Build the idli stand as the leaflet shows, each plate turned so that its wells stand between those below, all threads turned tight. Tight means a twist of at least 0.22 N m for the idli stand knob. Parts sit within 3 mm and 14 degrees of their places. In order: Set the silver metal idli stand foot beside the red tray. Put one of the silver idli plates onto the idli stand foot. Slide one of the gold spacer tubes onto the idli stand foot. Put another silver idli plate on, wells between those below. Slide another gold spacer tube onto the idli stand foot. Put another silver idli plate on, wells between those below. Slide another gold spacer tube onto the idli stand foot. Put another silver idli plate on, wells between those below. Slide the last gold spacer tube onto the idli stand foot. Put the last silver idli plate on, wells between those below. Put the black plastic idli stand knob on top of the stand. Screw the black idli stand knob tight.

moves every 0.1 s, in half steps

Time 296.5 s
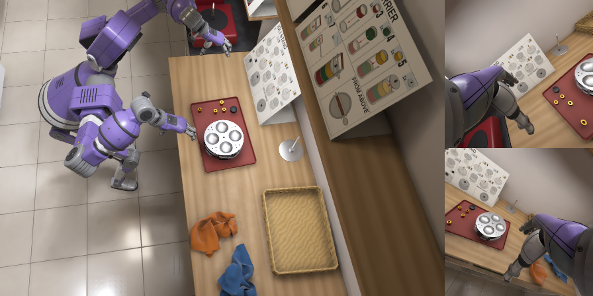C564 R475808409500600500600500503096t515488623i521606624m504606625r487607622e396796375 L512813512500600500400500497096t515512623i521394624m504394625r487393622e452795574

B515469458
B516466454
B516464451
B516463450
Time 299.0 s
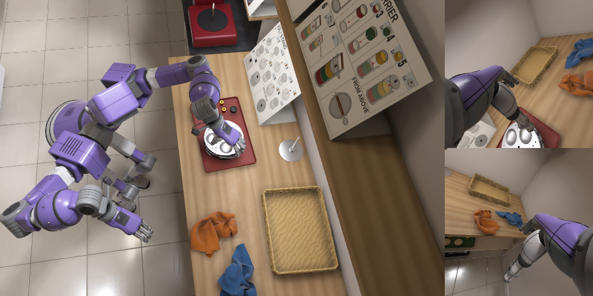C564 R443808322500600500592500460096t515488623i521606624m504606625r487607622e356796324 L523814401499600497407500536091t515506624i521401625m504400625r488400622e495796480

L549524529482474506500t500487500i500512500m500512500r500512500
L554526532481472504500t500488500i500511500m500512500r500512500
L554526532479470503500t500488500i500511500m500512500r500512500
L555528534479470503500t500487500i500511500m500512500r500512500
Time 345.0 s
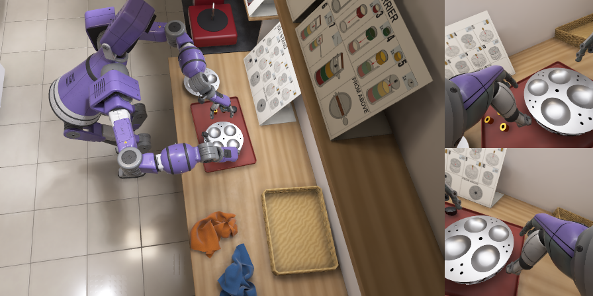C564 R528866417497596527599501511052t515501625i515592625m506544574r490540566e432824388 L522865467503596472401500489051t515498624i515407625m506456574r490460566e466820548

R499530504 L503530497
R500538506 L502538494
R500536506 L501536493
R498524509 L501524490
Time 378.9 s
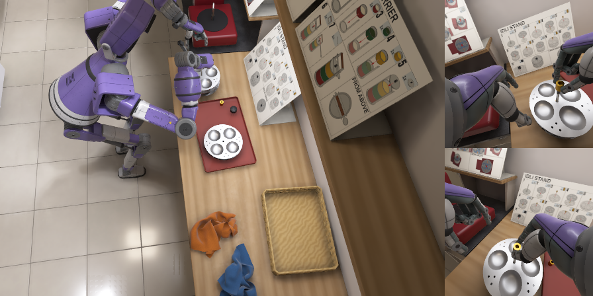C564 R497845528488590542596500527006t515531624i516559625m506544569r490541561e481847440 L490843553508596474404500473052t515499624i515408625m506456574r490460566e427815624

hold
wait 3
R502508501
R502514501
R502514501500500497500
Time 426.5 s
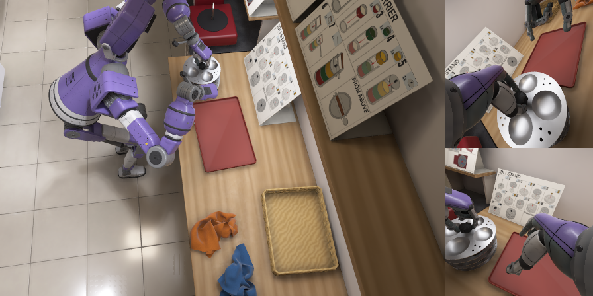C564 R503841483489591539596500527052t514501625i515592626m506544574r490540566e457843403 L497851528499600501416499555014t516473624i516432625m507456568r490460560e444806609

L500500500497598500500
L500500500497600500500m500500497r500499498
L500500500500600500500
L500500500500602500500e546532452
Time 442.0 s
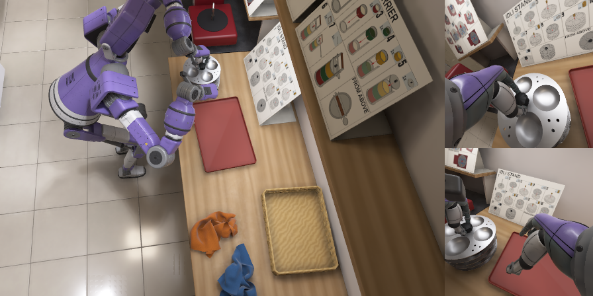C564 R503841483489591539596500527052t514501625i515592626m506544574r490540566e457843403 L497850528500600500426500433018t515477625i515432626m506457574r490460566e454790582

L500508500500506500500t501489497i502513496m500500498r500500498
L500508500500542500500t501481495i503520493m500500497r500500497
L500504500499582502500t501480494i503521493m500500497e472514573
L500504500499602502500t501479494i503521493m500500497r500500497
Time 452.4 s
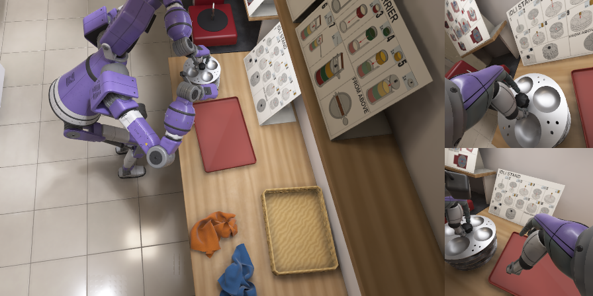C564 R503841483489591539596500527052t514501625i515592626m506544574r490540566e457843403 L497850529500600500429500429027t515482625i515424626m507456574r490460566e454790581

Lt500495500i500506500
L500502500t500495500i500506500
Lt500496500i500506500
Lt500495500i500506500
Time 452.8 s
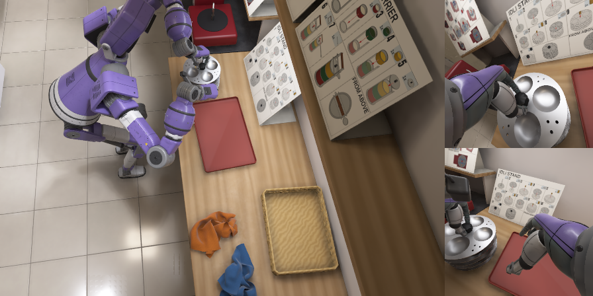C564 R503841483489591539596500527052t514501625i515592626m506544574r490540566e457843403 L497850529500600500429500429018t515477625i515432626m507456574r490460566e455791581

L500502500t500499499i500503499
L500506500500506500500t500491498i501510497m500500499r500500499
L500506500500544500500t501483495i503518494m500500497r500500497
L500504500500584500500t502478494i504522493e472510573
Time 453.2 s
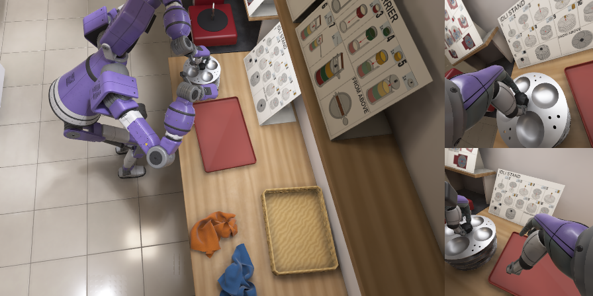C564 R503841482489591539596500527052t514501625i515592626m506544574r490540566e457843403 L497851529500600500416500446015t515475624i515433625m507456572r490460564e454791584

L498504499500604500500m500500497r500500497
L498504499500608500500i503521493m500500497r500500497e459532591
L498504499499608502500m500500497
L498504499499606502500m500500497r500500497
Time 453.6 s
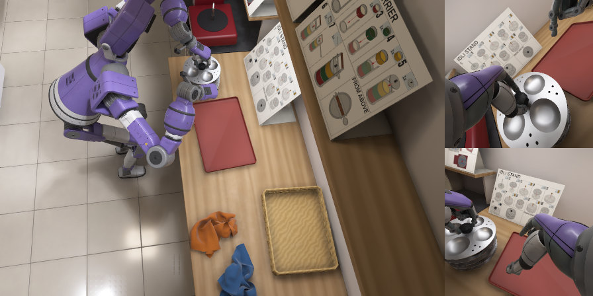C564 R503841483489591539596500527052t514501625i515592626m506544574r490540566e457843403 L497851528500600501403500523015t515474624i516433625m507456568r490460561e446797602

L498504499499604502500e475546552
L497504500500596500500t502480494m500500497r500499497
L497504500498594499500
L500504500499594502500m500500497r500499498e520570504
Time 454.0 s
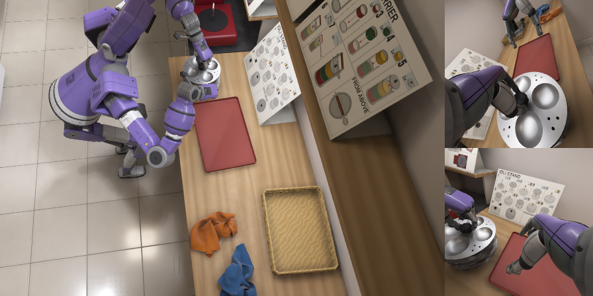C564 R503841483489591539596500527052t514501625i515592626m506544574r490540566e457843403 L497851528501600501442500581015t516474624i516433625m507456565r490459558e443807610

L499504502499598502500
L499504502499602502500m500499498r500499499
L499504502502604501500
L497504500502606501500
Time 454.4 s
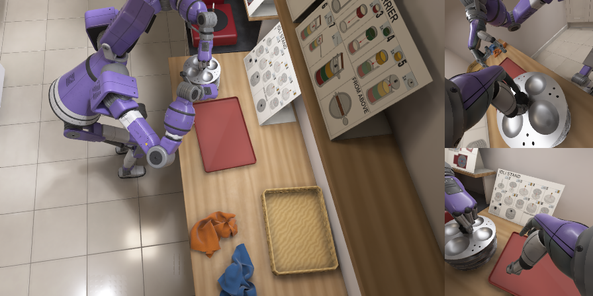C564 R503841483489591539596500527052t514501625i515592626m506544574r490540566e457843403 L497851528501600500514500599015t516474624i516433625m507455563r490458557e451819603

L497504500502610501500t501481495r499499499e553502416
L499504502502608501500
L499502502502590501500t501489498i501513497e537488419
L500500500502544501500t500499500i500501500r501501501
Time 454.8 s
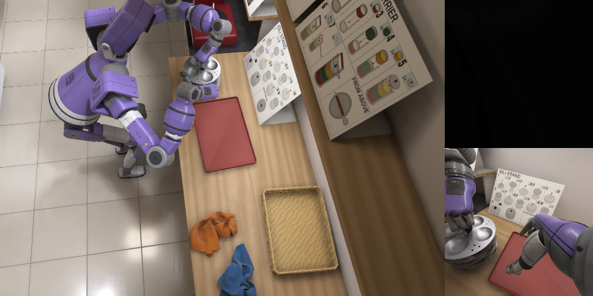C564 R503841482489591539596501527052t514501625i515592626m506544574r490540566e457842403 L497851528500600499574501567016t516475624i515433625m507455563r489457556e461819586

Lt500501500i500499500
L499498502i501498500
Lt500502500i501498500
L500496500t500502500i500498500
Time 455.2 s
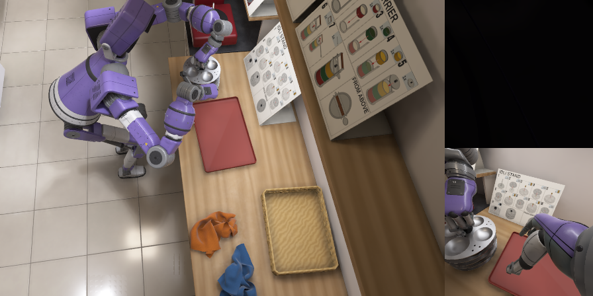C564 R503841483489591539596500527052t514501625i515592626m506544574r490540566e457843403 L497851528500600500575500566020t515477624i516430626m507455563r490458557e462818584

L500496500500480500500t500506500i500494500m500501504r500501503
L500498500500440500500m500501506r500501505
L502500501500408500500i500496500m500500506r500502506e459498583
L502500501500396500500m499500506r500501506
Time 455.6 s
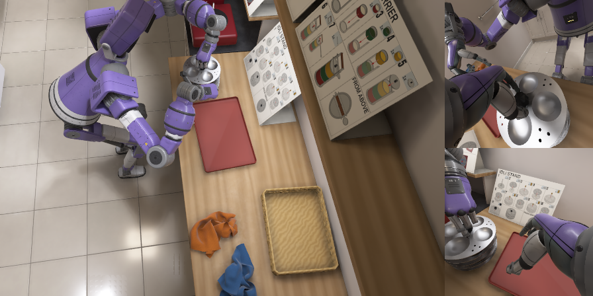C564 R503841483489591539596500527052t514501625i515592626m506544574r490540566e457843403 L497850528500600501535499594027t515482624i516424626m507456569r490460562e457818594

L500498500497392500500m499500505
L498498499497396500500e445472569
L500498500498396499500m500500502
L500498500498398499500r500500501
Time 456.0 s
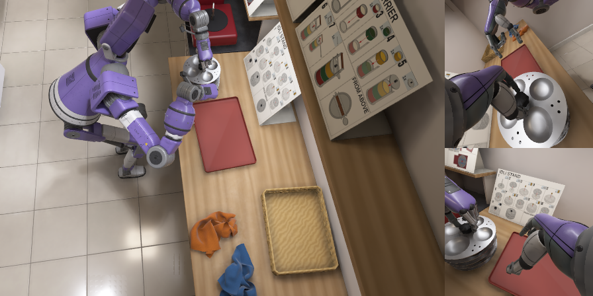C564 R503841483489591539596500527052t514501625i515592626m506544574r490540566e457843403 L497850529500600501458499591028t515483624i516424626m506456573r490460565e446812608

L498498499497402497500
L498500499498408499500e482446500
L500500500498408499500e501460483
L500498500498402499500
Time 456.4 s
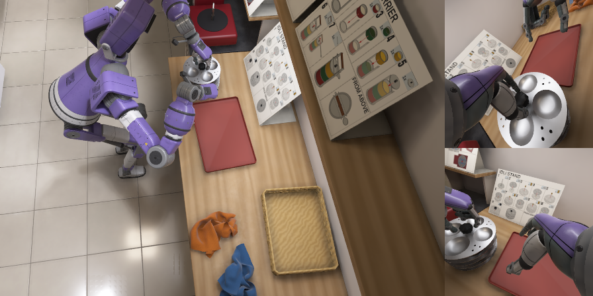C564 R503841483489591539596500527052t514501625i515592626m506544574r490540566e457843403 L497850529500600500409500542028t515483624i516424626m506456574r490460566e443802608

L501498498498396499500
L501500498500394500500
L500500500500394500500
L500498500502392501500e540468406
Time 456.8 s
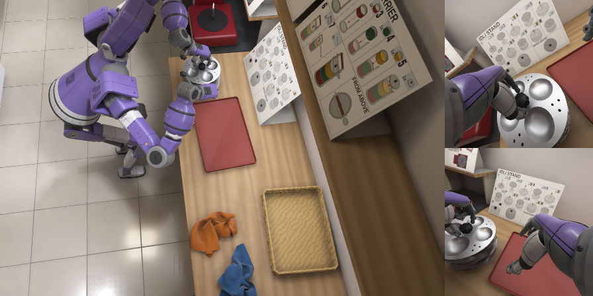C564 R503841483489591539596500527052t514501625i515592626m506544574r490540566e457843403 L497850529500600499406500465028t515483624i516424626m506456574r490460566e450795595

L498500499502400501500e532468406
L498500499503432500500
hold
hold
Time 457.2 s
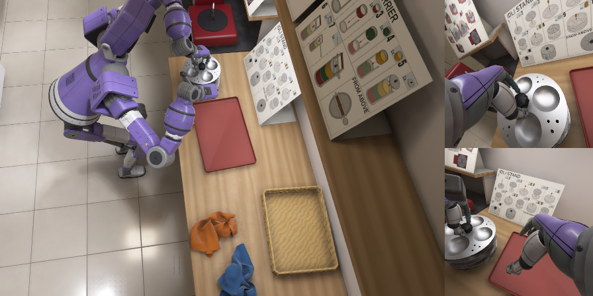C564 R503841483489591539596500527052t514501625i515592626m506544574r490540566e457843403 L497850529501600500427501431028t515483624i516424626m506456574r490460566e454791582

hold
hold
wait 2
Lt500498500i500502500
L500502500499498502500t500495500i500505500
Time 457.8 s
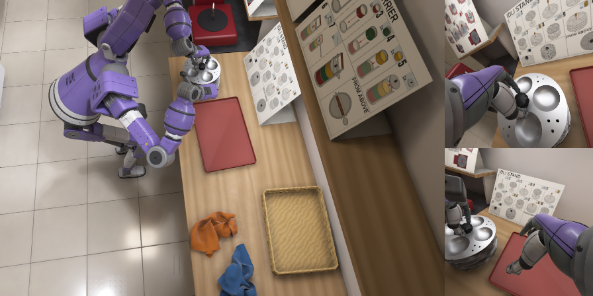C564 R503841483489591539596500527052t514501625i515592626m506544574r490540566e457843403 L497850529500600500427501432027t515483624i516424626m506456574r490460566e454791582

hold
L500502500500500500500t500496500i500505500
Lt499496500i499505500
Li499505500
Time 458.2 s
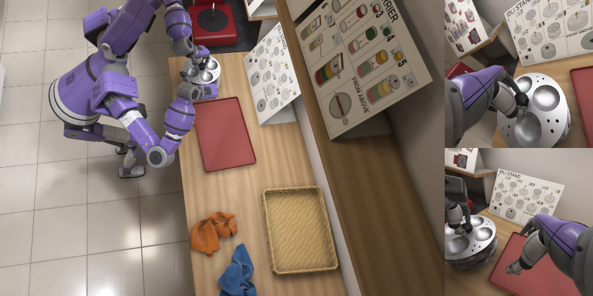C564 R503841483489591539596500527052t514501625i515592626m506544574r490540566e457843403 L497850529500600500427500431019t515478624i515430626m506456574r490460566e455791582

L500504500t500496500i500506500e498496499
L500506500500508500500t501496499i501506499e496496505
L500506500500544500500t501488497i502513496m500500498r500500498e486504538
L500504500500584500500t502481494i503520493m500500497r500500497
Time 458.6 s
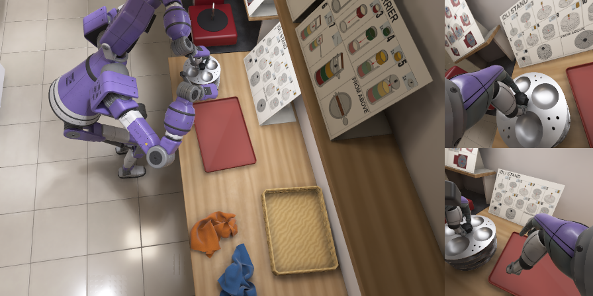C564 R503841482489591539596500527052t514501625i515592626m506544574r490540566e457843403 L497851528500600500419500442016t515476624i515433626m506456573r490460566e453791585

L500502500500602500500t501480494i503521493m500500497e465526588
L500502500500606500500t501479494i503521493m500500497r500500497
L498502499499606502500m500500497r500500497
L499502502499604502500m500500497e465546570
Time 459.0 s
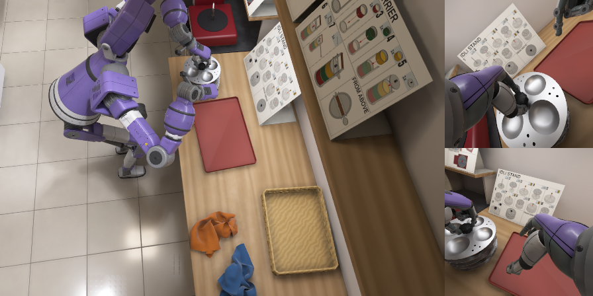C564 R503841483489591539596500527052t514501625i515592626m506544574r490540566e457843403 L497851528499600501401499516015t515474624i515433625m506456569r490460562e446799603

L499502502500600500500m500500497r500500497
L499502502498596499500
L500502500497594500500m500500497r500499497
L500502500499596502500e520564498
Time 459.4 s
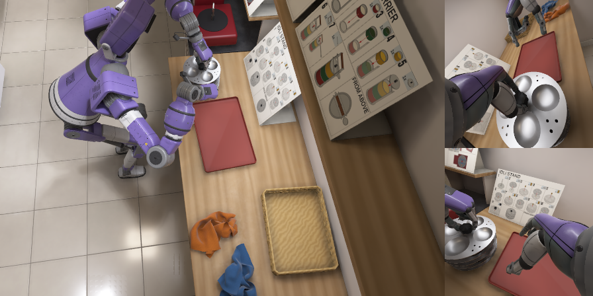C564 R503841483489591539596500527052t514501625i515592626m506544574r490540566e457843403 L497851528500600500437500578015t515474624i515433625m506456566r490460558e443808610

L499502502500598500500m500500497
L499502502500600500500m500499498r499499499
L500502500502606501500
L500502500502606501500
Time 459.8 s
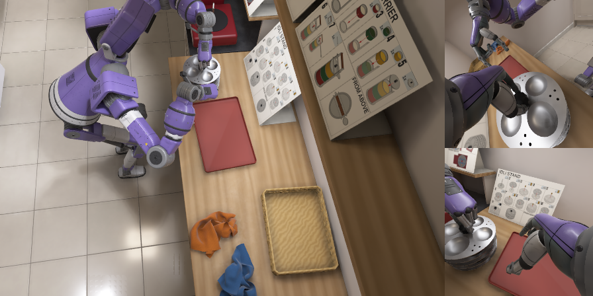C564 R503841483489591539596500527052t514501625i515592626m506544574r490540566e457843403 L497851528500600500508500600015t515474624i515433625m506455563r490458557e452819602

L500502500500606500500r500499499e551500418
L500502500500606500500
L500502500503582500500t500490498i502511498e532488425
L500500500503540500500t500499500i500500501r500501501
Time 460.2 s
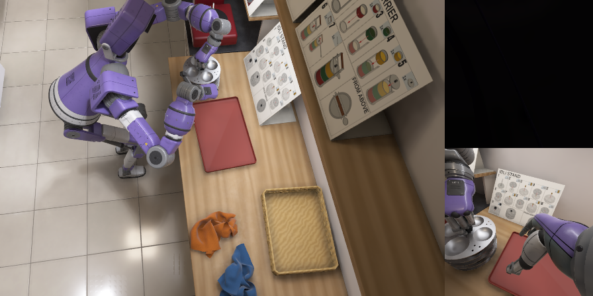C564 R503841483489591539596500527052t514501625i515592626m506544574r490540566e457842403 L497851528500600499572501569016t516475624i515433625m506455563r490457556e461819585

L500498500t500501500i500499500
Lt500501500i500498500
L500498500t500501499i500498499
L500496500t500502500i500498500
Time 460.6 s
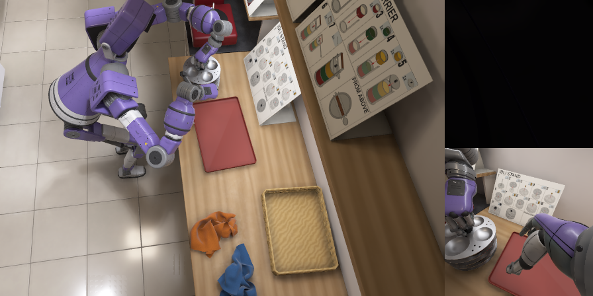C564 R503841483489591539596500527052t514501625i515592626m506544574r490540566e457842403 L497851528500600500575500566019t516477624i515430626m506455563r490458557e462818584

L500496500500478500500t499507500i500494500m500501504r500501503
L502498501500434500500i500494500m500500506r500501505
L500500503500404500500t499504500m500500506r500501506e458500587
L499500502500396500500t500501500m500500506r500500505
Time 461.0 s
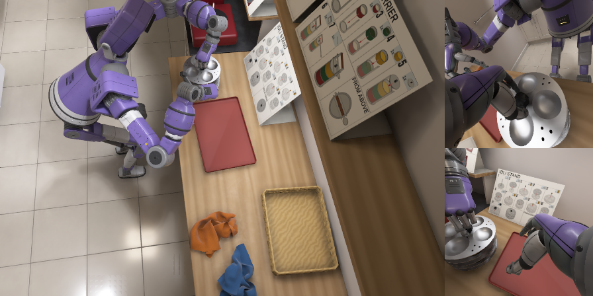C564 R503841483489591539596500527052t514501625i515592626m506544574r490540566e457843403 L497851528500600501542499591028t515483624i515424625m506455568r490460562e457818594

L500498500498392499500m500501505r500500504e442478582
Re497496497 L500498500498392499500m500501504
L500498500497396500500e449460551
L500502500497400500500
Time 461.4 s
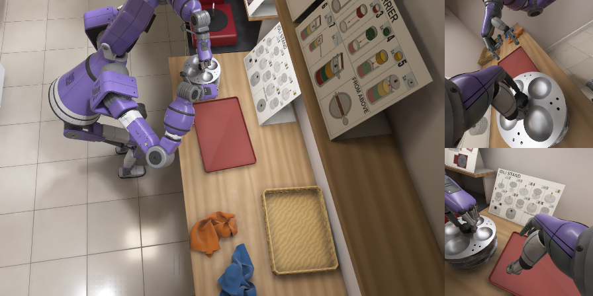C564 R502841483489591539596501527052t514501625i515592626m506544574r490540566e457843403 L497851528499600501465498594028t515483624i515424625m506457574r490460565e446812608

L500496500497404497500
L498498499498406499500
L500500500500406500500e504464483
L501500498500400500500
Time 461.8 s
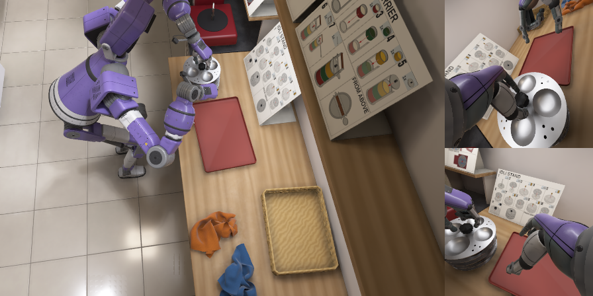C564 R502841483489591539596500527052t514501625i515592626m506544574r490540566e457843403 L497850529499600501412499548028t515483624i515424625m506457574r490460566e443802608

L501498498498394499500
L500500500500394500500
L500500500502394501500
L500500500503392500500e539466407
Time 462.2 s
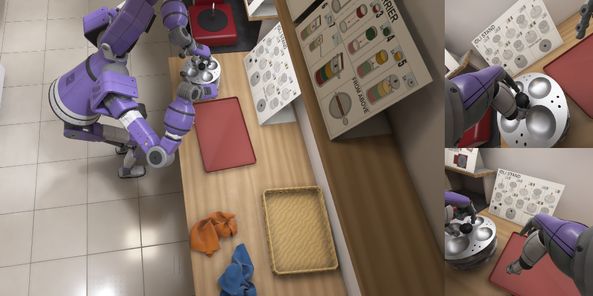C564 R502841483489591539596500527052t514501625i515592626m506544574r490540566e457842403 L497850529499600499404499471028t515483624i515424625m506457574r490460566e450795594

L500500500503402500500e529466407
L498500499503438500500
hold
L499500502
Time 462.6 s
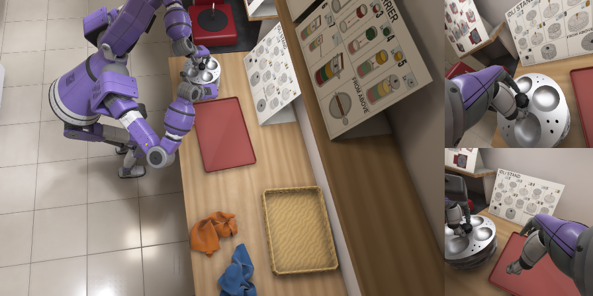C564 R503841482489591539596500527052t514501625i515592626m506544574r490540566e457843403 L497850528501600500428500431028t515483624i515424625m506457574r490460566e454791581

hold
hold
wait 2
L500502500t500497500i500503500
L500502500499500502500t500495500i500505500
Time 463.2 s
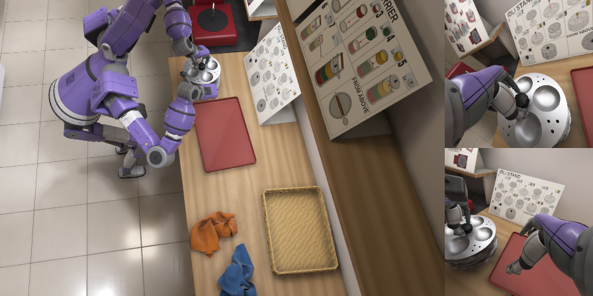C564 R503841483489591539596500527052t514501625i515592626m506544574r490540566e457843403 L497850529500600500428500431027t515483624i515424625m506457574r490460566e454791581

L500502500
Lt500496500i500505500
Lt500496500i500505500
L500502500i500505500
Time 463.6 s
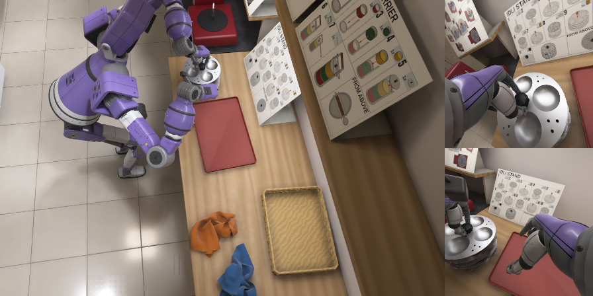C564 R503841483489591539596500527052t514501625i515592626m506544574r490540566e457843403 L497850529499600500428500431019t515478624i515430625m506457574r490460566e454791582

L500504500t500496500i500505500
L500506500500506500500
L500506500500544500500t501489498i502512497m500500498r500500498e486502535
L500504500500582500500t501481495i503519494m500500497r500500497
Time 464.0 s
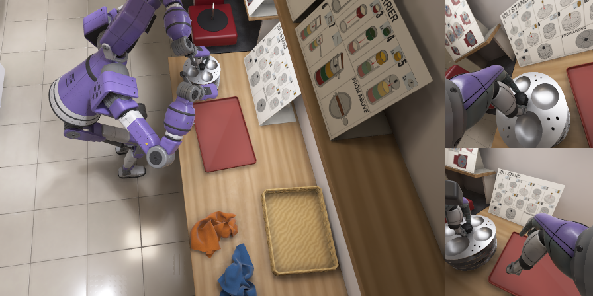C564 R503841482489591539596500527052t514501625i515592626m506544574r490540566e457843403 L497851528499600500419500441016t515476624i515432626m506457573r490460565e453791585

L500502500500600500500t502480494i504521493m500500497e465522588
L500502500500606500500t501479494i503522493m500500497r500500497
L498502499500604500500m500500497r500500497e463540578
L498502499499604502500m500500497
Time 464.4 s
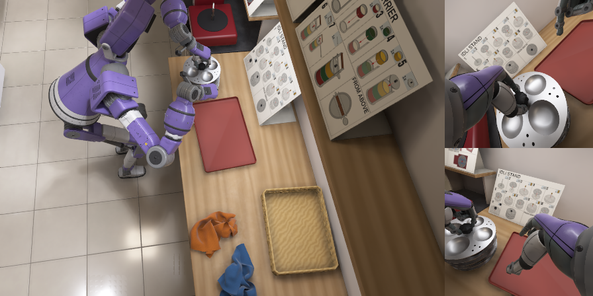C564 R503841483489591539596500527052t514501625i515592626m506544574r490540566e457842403 L497851528500600501401500514015t515474624i515433625m507457569r490459561e446798602

L500502500499600502500m500500497r500499497
L500502500497596500500
L500502500499594502500m500500497r500499497
L500502500499592502500e520558498
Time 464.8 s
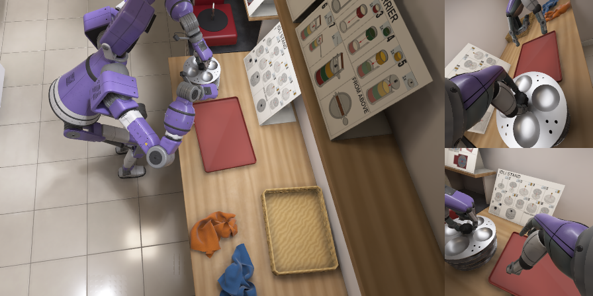C564 R503841483489591539596500527052t514501625i515592626m506544574r490540566e457843403 L497851528500600501436499577015t516474624i515433625m507456566r490458558e443808610

L500502500499598502500
L499502502500600500500t501480494i504521493m500499498r500499499
L500500500500578500500t500490498i502510498m500500499
L500500500500536500500t499500500i500501500m500500501r500500501
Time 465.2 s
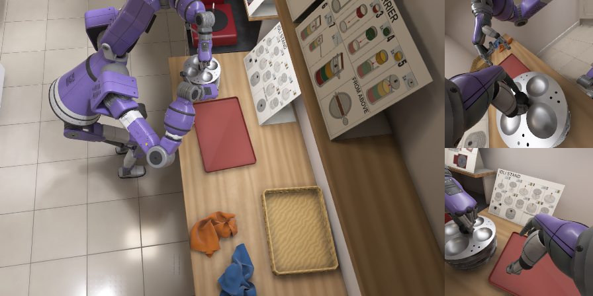C564 R503841482489591539596500527052t514501625i515592626m506544574r490540566e457843403 L497851528500600500498500600015t517475624i515433625m507456564r490457556e450818604

L497498500t499501500i500499500r500501501
L499496502t498502500i500499500
L500496500t499502500i500499500
Lt499503500i500498500
